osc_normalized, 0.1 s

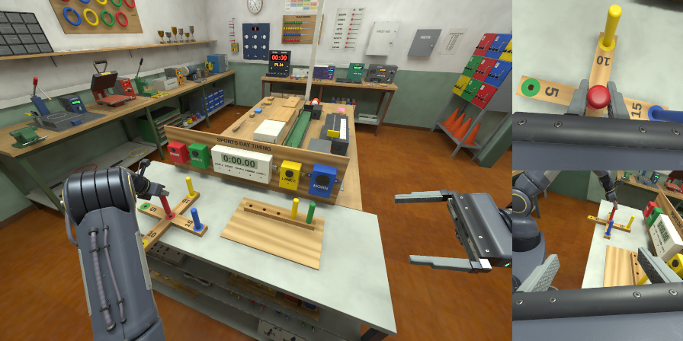R 344 -227 430, 14 93 -35, 95 -3 30, 110. L 594 523 166, 60 -5 -80, -9 -100 0, 24. Base. Camera 59 16 733, 80 15 -59, 18 -98 0

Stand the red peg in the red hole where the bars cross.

[0.000, 0.000, 0.000, 0.000, 0.000, 0.000, -1.00, 0.002, -0.003, -0.042, 0.000, 0.000, 0.000, 1.00, 0.000, 0.000, 0.000]
